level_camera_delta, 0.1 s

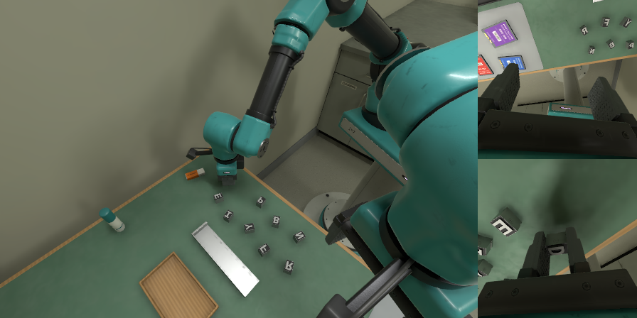R -43 552 401, 0 100 0, -4 0 100, 25. L 149 288 67, 0 100 0, -38 0 93, 94. Camera 1386, -1 76 65, 100 2 0

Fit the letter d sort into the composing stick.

R500480484500507500498 L500500500
